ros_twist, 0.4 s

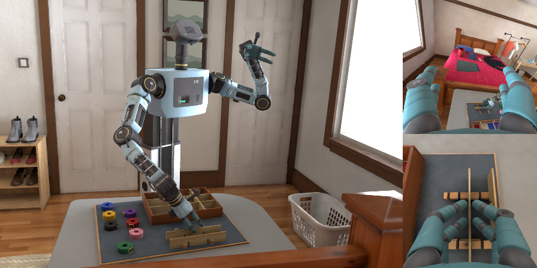R 517 -305 62, 25 52 -82, 90 -43 0, 8, tips 19 -12 131, 19 12 131, -19 13 131, -19 -12 131. L 407 157 711, 80 -59 -13, -56 -80 21, 112, tips 19 66 131, 19 -66 131, -19 -66 131, -19 66 131. Base. Camera 1416 -1171 739, -69 68 -24, 69 72 4

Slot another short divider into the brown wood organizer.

right_twist: {linear: {x: 0.000, y: 0.001, z: -0.037}, angular: {x: 0.01, y: 0.00, z: 0.01}}
right_gripper: {position: 0.008}
right_thumb: {thumb_x: 0.000, thumb_y: 0.000, thumb_z: 0.000}
right_index: {index_x: 0.000, index_y: 0.000, index_z: 0.000}
right_middle: {middle_x: 0.000, middle_y: 0.000, middle_z: 0.000}
right_ring: {ring_x: 0.000, ring_y: 0.000, ring_z: 0.000}
left_twist: {linear: {x: 0.000, y: 0.000, z: 0.000}, angular: {x: 0.00, y: 0.00, z: 0.00}}
left_gripper: {position: 0.112}
left_thumb: {thumb_x: 0.000, thumb_y: 0.000, thumb_z: 0.000}
left_index: {index_x: 0.000, index_y: 0.000, index_z: 0.000}
left_middle: {middle_x: 0.000, middle_y: 0.000, middle_z: 0.000}
left_ring: {ring_x: 0.000, ring_y: 0.000, ring_z: 0.000}
cmd_vel: {linear: {x: 0.000, y: 0.000}, angular: {z: 0.000}}
